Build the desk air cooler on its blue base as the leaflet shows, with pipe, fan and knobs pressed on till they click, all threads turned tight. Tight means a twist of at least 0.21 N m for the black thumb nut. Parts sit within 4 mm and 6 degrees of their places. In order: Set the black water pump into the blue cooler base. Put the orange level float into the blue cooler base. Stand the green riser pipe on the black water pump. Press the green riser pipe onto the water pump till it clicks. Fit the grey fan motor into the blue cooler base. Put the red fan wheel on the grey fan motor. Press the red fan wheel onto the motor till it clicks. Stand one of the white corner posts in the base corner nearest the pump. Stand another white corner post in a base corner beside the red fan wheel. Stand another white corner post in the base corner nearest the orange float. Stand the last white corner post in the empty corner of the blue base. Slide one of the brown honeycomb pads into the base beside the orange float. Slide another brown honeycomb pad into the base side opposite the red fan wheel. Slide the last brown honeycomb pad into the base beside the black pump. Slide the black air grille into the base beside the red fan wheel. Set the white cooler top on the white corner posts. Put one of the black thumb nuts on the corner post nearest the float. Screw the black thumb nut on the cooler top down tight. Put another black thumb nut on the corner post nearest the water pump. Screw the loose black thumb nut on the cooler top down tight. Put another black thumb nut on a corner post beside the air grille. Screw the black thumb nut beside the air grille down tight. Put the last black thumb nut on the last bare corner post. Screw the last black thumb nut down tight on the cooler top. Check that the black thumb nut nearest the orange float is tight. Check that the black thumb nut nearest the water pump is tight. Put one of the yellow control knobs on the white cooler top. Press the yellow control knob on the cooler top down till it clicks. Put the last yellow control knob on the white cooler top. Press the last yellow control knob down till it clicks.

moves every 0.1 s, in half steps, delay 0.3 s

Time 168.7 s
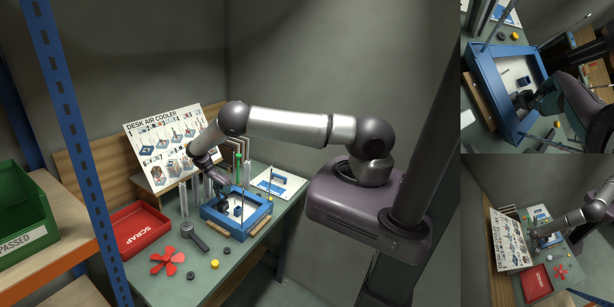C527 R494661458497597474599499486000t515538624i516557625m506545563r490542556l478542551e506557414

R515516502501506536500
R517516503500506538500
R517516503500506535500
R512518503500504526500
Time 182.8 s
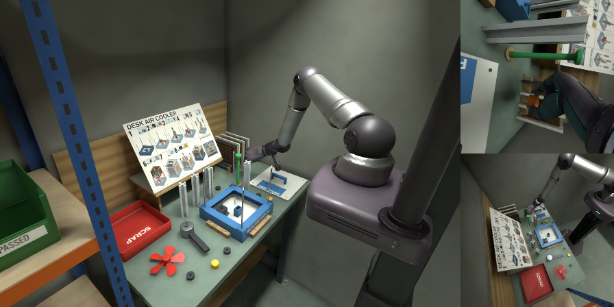C527 R528658539485569570402500480014t515526624i516564625m507544567r491540559l479539554e572542478

R510420344500504500500t500509498i501491497r500501498l500501498
R490442337500504500500t501510498m500500499
R471462334500506500500t501511497i501490497r500501499l500501499
R450490337m500500499r499501499
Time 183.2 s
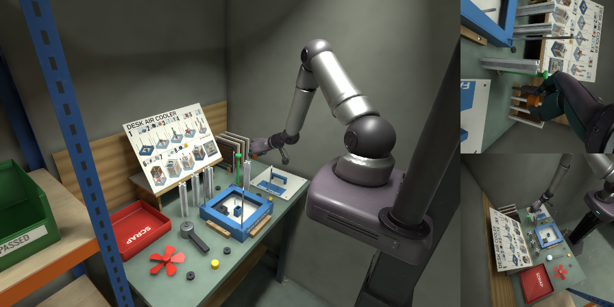C527 R532641521486569571402499481013t515526624i516564625m507545564r490541558l479541552e573520469

R432516348501506498500r499502499
R416550366499506497500t501507499i501493499
R409578388499506497500t500504499i500496499m500500501r500500501l500499501
R412608415501506498500m500500502r500499502e384614508
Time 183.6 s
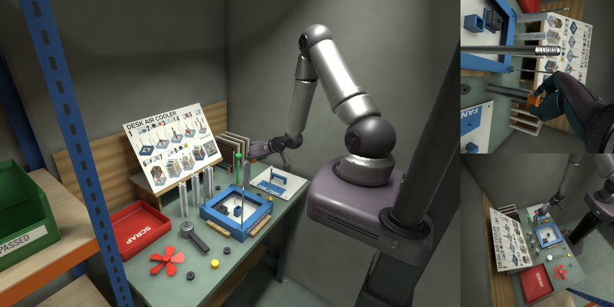C527 R527635496488569571401499484013t515527624i515564625m507545563r490542556l478542551e568510461

R422624440m500499503r500499502l501499502
R445624464500504500500r500500502
R468608480
R486574489t501506499i501494499m500500501
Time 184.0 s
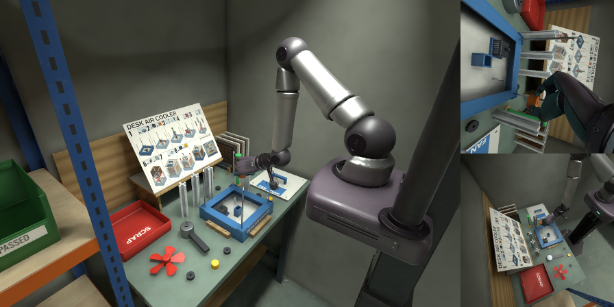C527 R514647480491569571401500487014t515526624i515564625m507545564r490542557l478541552e551519459

R496540495t501507499i501493499
Rt501505499i501495499
hold
Rt500504499
